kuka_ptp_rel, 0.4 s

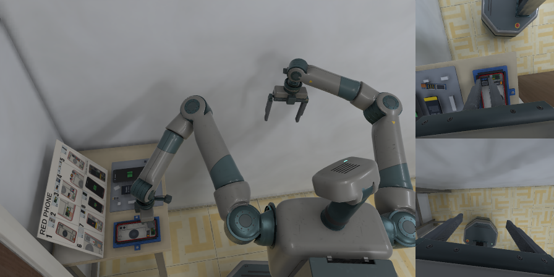R joints 107 10 -87 80 -75 98 -108, 618 23 289, 0 0 -100, 0 -100 0, 128. L joints 105 17 110 134 97 63 130, 222 577 40, 0 1 -100, -98 -18 0, 21. Torso joints 643. Base. Camera -321 378 1225, 65 -2 -76, 2 -100 4

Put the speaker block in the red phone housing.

L: PTP_REL {A1 -0.60, A2 0.54, A3 0.63, A4 -0.37, A5 0.73, A6 -0.04, A7 -0.39}
L: GRIP(17.0)
